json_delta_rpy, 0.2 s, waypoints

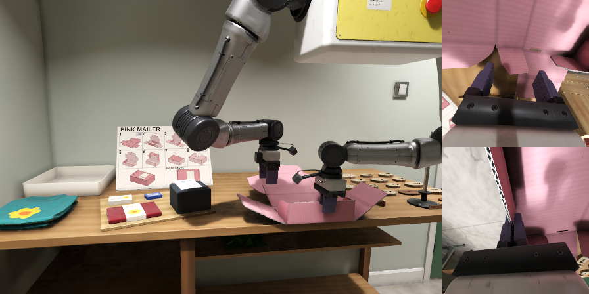R 155 -10 49, 1 0 -100, 100 2 1, 2. L 317 136 108, 0 0 -100, -100 -3 0, 74. Base. Camera -626 418 366, 98 -11 -15, -11 -99 1

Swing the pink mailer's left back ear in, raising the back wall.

{"right": {"position": {"x": -0.2, "y": -0.3, "z": -0.4}, "rotation": {"roll": -0.3, "pitch": 0.3, "yaw": 0.0}, "grip": 0.00}, "left": {"position": {"x": 0.1, "y": -3.5, "z": -28.4}}, "base": {"forward": 0.0, "left": -0.1, "turn_left": 0.0}}
